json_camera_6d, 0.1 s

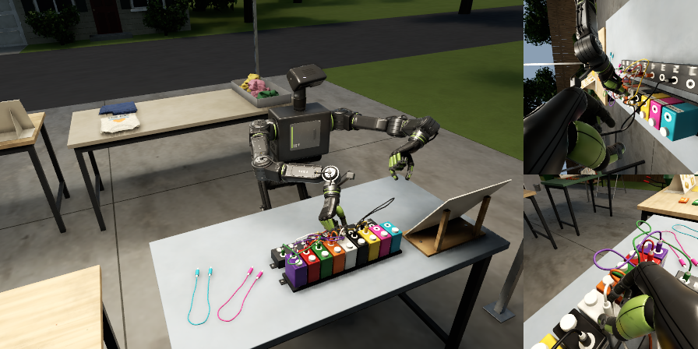R 291 210 1259, 47 88 -4, -72 36 -59, 7, tips 15 32 125, 15 63 125, 6 44 74, -10 40 66, -22 39 59. L 519 8 1302, -4 96 -28, 100 2 -10, 13, tips 15 -27 124, 16 -66 125, 7 -44 74, -10 -40 66, -21 -39 59. Base. Camera 935, -4 -87 -49
{"right": {"position": [0.291, 0.210, 1.259], "rotation": [0.504, -0.312, -0.805, -0.722, 0.360, -0.591], "gripper": 0.007, "thumb": [0.015, 0.032, 0.125], "index": [0.015, 0.063, 0.125], "middle": [0.006, 0.044, 0.074], "ring": [-0.010, 0.040, 0.066], "little": [-0.022, 0.039, 0.059]}, "left": {"position": [0.519, 0.008, 1.302], "rotation": [0.088, 0.279, 0.956, 0.995, 0.016, -0.097], "gripper": 0.013, "thumb": [0.015, -0.027, 0.124], "index": [0.016, -0.066, 0.125], "middle": [0.007, -0.044, 0.074], "ring": [-0.010, -0.040, 0.066], "little": [-0.021, -0.039, 0.059]}, "base": [0.000, 0.000, 0.000]}

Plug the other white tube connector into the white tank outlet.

{"right": {"position": [0.289, 0.210, 1.258], "rotation": [0.504, -0.312, -0.805, -0.722, 0.360, -0.591], "gripper": 0.000, "thumb": [0.015, 0.037, 0.125], "index": [0.015, 0.058, 0.125], "middle": [0.007, 0.044, 0.074], "ring": [-0.010, 0.040, 0.066], "little": [-0.022, 0.039, 0.059]}, "left": {"position": [0.519, 0.008, 1.302], "rotation": [0.089, 0.278, 0.956, 0.995, 0.015, -0.097], "gripper": 0.013, "thumb": [0.015, -0.028, 0.124], "index": [0.015, -0.067, 0.125], "middle": [0.007, -0.044, 0.074], "ring": [-0.010, -0.040, 0.066], "little": [-0.021, -0.039, 0.060]}, "base": [0.000, 0.000, 0.000]}
